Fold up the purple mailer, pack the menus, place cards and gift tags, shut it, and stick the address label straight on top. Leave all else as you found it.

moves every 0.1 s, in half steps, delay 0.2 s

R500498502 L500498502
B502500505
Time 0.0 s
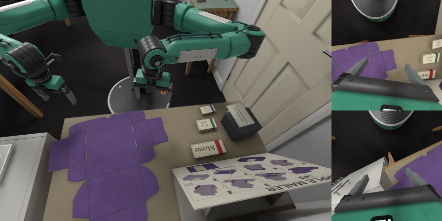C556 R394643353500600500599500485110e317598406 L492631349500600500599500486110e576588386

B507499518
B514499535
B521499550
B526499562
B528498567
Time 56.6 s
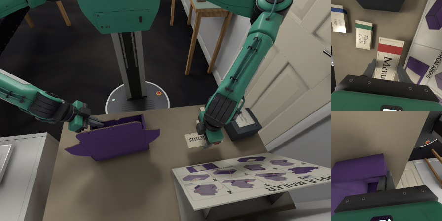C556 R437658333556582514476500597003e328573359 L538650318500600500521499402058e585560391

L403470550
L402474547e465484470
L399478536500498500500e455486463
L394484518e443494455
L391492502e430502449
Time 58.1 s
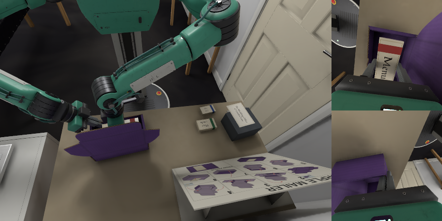C556 R437658333556582514476500597003e328573359 L458649322500600500524500403058e535565364

L503560503e487536500
L503534503
hold
hold
hold
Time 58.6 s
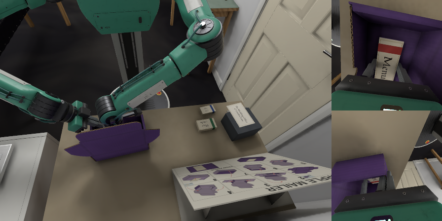C556 R437658333556582514476500597003e328573359 L458666322500600500524500403058e532573364

hold
L501498502500498500514
hold
L501498502500500500500
hold
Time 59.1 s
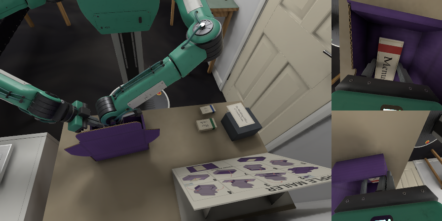C556 R437658333556582514476500597003e328573359 L458667322500600500525500403072e531573364

L501492502
L501454502
L504412501
Re502504499 L511396504e522440503
L525402508e533438508
L556432515e556454515
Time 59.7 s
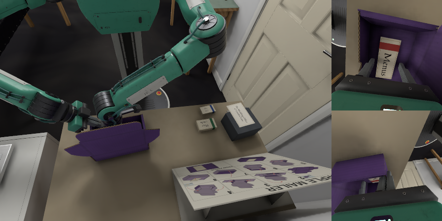C556 R437658333556582514476500597003e328573359 L458655322500600500525500403072e535565364

L587466523e582474525
L606488524500502500500e593484533
R503498503 L609496527e589492536
L605494526e588492542
L605496526e585496545
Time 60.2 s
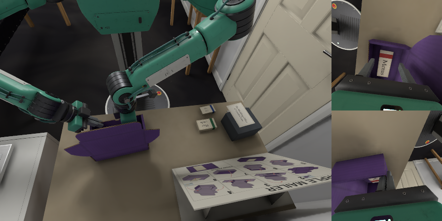C556 R437658333556582514476500597003e328574359 L477643326500600499524499403072e556556371

L607498527502502499500e580498547
L608498525e580494554
L608502523500502500500e577502557
L609508521e568502557
L607512520500502500500
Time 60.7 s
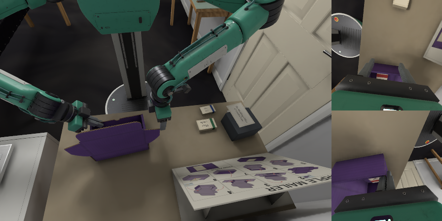C556 R437658333556582514476500597003e328574359 L505642333500600500523500403072e578555386

L604514517
L606514516500502500500
L604516515e548510556
L602518515501502498500e540508552
L598524515501504498500e535512548
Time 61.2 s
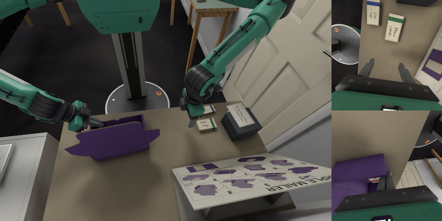C556 R437658334556582514476500597003e328574359 L533646337499600500521500402072e594557402

L570544511e518522524
L540560506e503528503
L513544504
hold
hold
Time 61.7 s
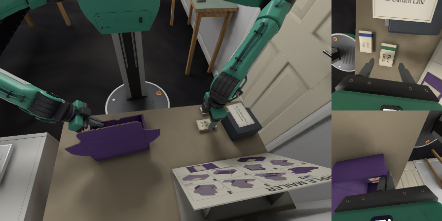C556 R437658334556582514476500597003e328574359 L552656340500600500519500402072e599560409

hold
hold
hold
L498498499
hold
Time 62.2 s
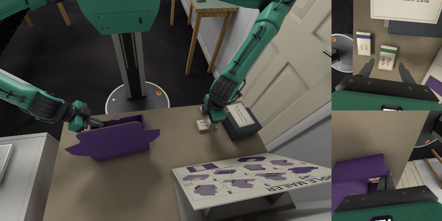C556 R437658334556582514476500597003e328574359 L552658340500600500519500402072e599561409

hold
hold
L505520506
L508542507
L506546506
L501538502
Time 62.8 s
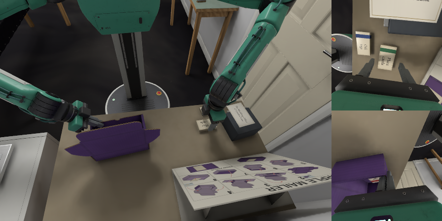C556 R437658334556582514476500597003e328574359 L552659340500600500519500402072e599562409

L499520502
hold
L499498502
hold
hold
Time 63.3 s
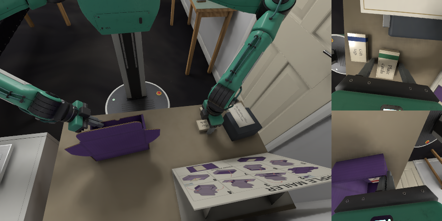C556 R437658334556582514476500597003e328574359 L553667340500600500519500402072e598567408

hold
hold
hold
R499498504
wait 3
L499498502500500500474
hold
hold
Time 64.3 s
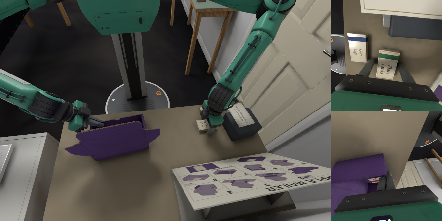C556 R437658334556582514476500597003e327574359 L553667340500600500519500402064e598567408

hold
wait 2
L499476502
Re502502499 L496434501e506468508
R499496502 L476416497e501458502
L444430493500498500500e486468479
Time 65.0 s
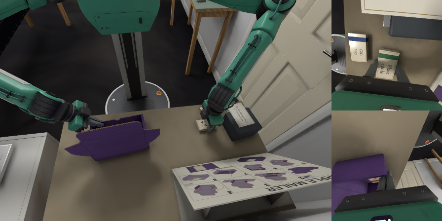C556 R437658334556582514476500597003e327574359 L553664340500600500519500402050e599564409

L415454491e468482455
L404470487500498500500e460488446
L401478488500498500500e453490442
L399478488500496500500e446492437
L397478487e443494439
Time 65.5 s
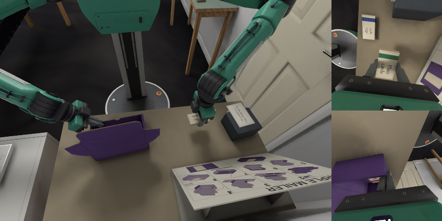C556 R437658334556582514476500597003e327574359 L535650338500600500521500402050e591558399

L400480486e442496443
L400484486499498502500e438502443
L398488483e432500443
L399494482500498500500
L400498480
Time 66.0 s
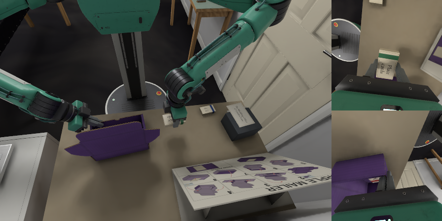C556 R437658334556582514476500597003e327574359 L508646333500600500523500403050e575556383

L400500478
L402500478e414514453
R501498502 L400500478e412508458
L402500478498498501500e409514462
L404510479e411520469
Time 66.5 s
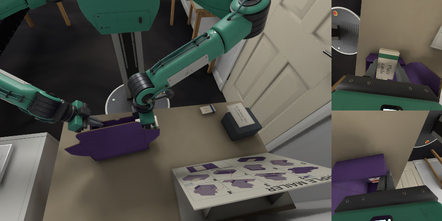C556 R437658334556582514476500597003e327574359 L483646327500600501524501403050e558559372

L408518480
L431542485
L464566493
L491574501
L501556502e487534500
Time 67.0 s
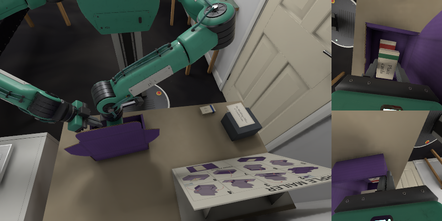C556 R437658334556582514476500597003e327574359 L458652321500600500525500403050e534567364

L504530501
hold
hold
L501498502
hold
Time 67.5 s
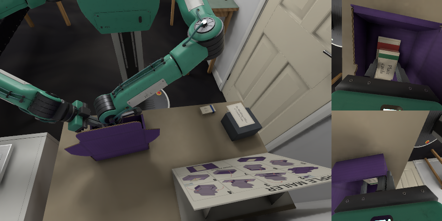C556 R437658334556582514476500597003e328574359 L458663321500600500525500403050e532572364

hold
hold
L503498503
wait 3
L501500502500500500513
hold
hold
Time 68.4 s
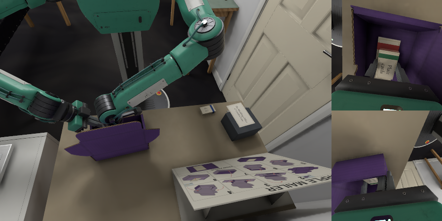C556 R437658334556582514476500597003e328574359 L458663321500600500525500403050e532572364

hold
L501474502
L501432502
L512406508e525446501
L529406515e536442507
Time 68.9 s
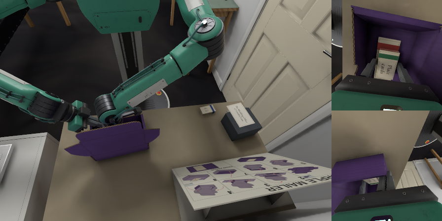C556 R437658334556582514476500597003e327574359 L458660321500600500525500403063e533569364

L550430528e556452515
L573464541e575472523
L589488550e587482531
L594496554e588488535
L592496553e588486542
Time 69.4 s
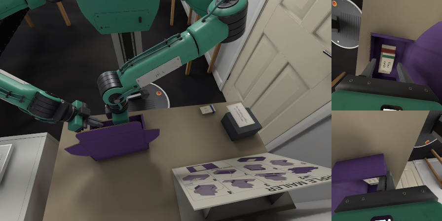C556 R437658334556582514476500597003e327574359 L467643326500600500525500403063e546558367

L592498553e583492544
L595496552e583494551
L593496552e583492557
L596500548e581494563
L598502543500498500500e574496565
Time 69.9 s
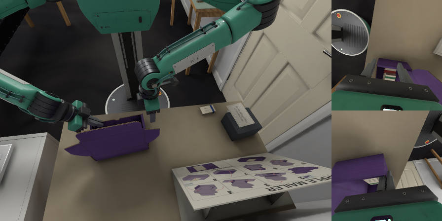C556 R437658334556582514476500597003e327574359 L494642341500600500525500403063e574554383

L598506536
L599510530
L601512527
L603514527e557506574
L603512527e551504574
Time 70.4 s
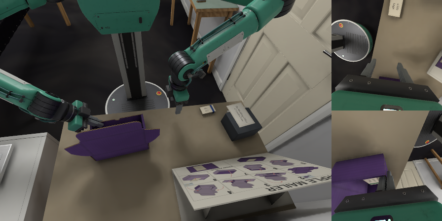C556 R437658334556582514476500597003e327574360 L520644351499600499526500403063e593554402

L601510527e546506575
L599512526500498500500e542510576
L597518526e533514569
L577532522
L548554515
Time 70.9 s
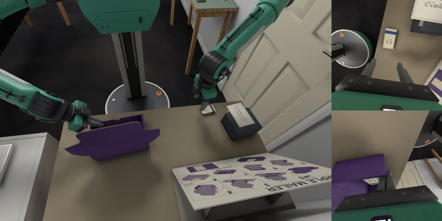C556 R437658334556582514476500597003e327574360 L547648358499600500526500404063e606556423

L523554507501500498500
L506526502
L499504502
hold
hold
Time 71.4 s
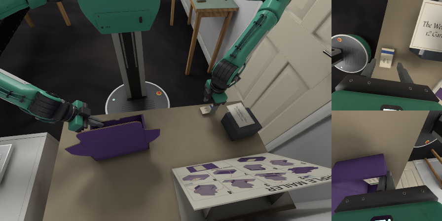C556 R437658334556582514476500597003e327574359 L557658360500600500526500403063e607560426

hold
hold
L498498499
hold
L498498501
hold
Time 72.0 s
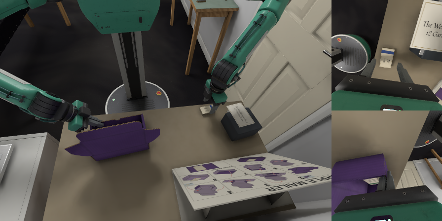C556 R437658334556582514476500597003e327574359 L557658360500600500526500404063e607560426

hold
L503520505
L508540509
L506546506
Re502504499 L503538505e497532495
L499520502e499526498
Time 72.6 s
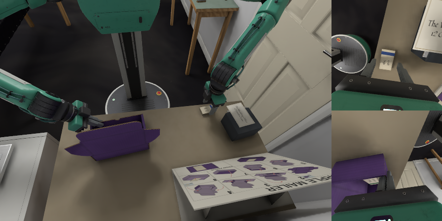C556 R437658334556582514476500597003e327574359 L557663361500600500526500404063e607563425

Re503498497 L499506502
hold
hold
L499498502500500500473
hold
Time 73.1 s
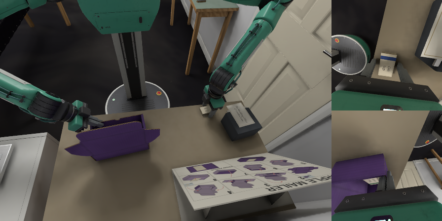C556 R437658334556582514476500597003e327574359 L558667361500600500526500404063e607566425

hold
hold
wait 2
L499490502
L496454501
L486418498
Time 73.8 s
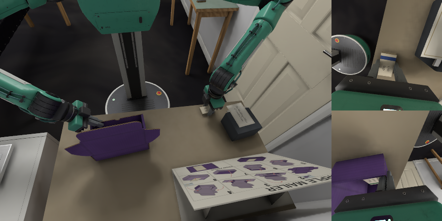C556 R437658334556582514476500597003e327574359 L558667361500600500526500404039e607566425

L457420491
L423446485e475478444
L402470478e465484422
L397480475e457492416
L394484476e451494414
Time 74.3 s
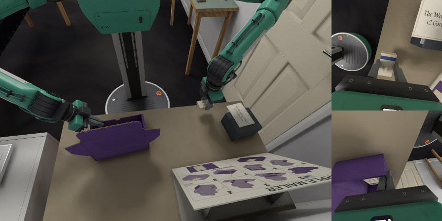C556 R437658334556582514476500597003e328574359 L546652358500600500526500404039e604560418

L394484476500502500500
L396484477
L396484477
L397484473e431500424
L399488467e426500427
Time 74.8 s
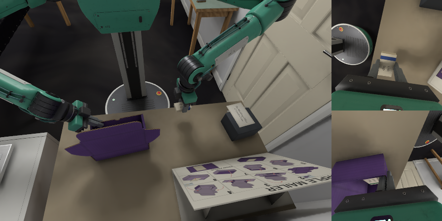C556 R437658334556582514476500597003e328574359 L518648351501600500526500403039e589560396

L402492459e419502429
L403496454e417506435
Re505498497 L406500450e413512442
L405500448e409518443
L408500447498502501500e408514451
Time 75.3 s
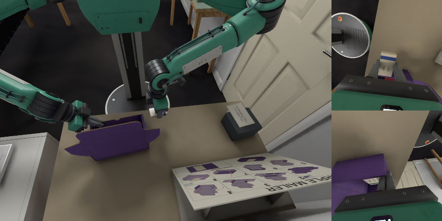C556 R437658334556582514476500597003e327574359 L492646340500600501526501403039e567561377

L408504447e405520454
L408502447e404522460
L413504450e406516467
L430532462
L454552473
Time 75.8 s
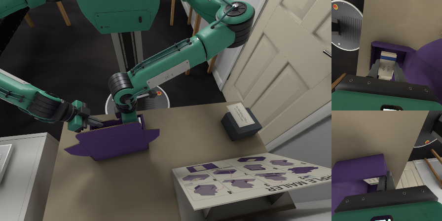C556 R437658333556582514476500597003e328573359 L469646326500600500525500403039e548564368

L479554487
L497542497
L504520501
L503506503
hold
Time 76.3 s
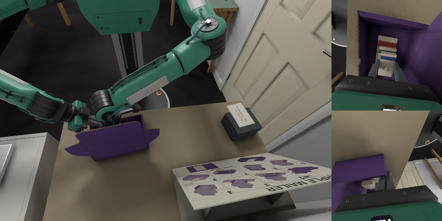C556 R437658334556582514476500597003e327574359 L458658320500600500525500403039e534573364

hold
L501500502500500500513
hold
hold
hold
L503474503
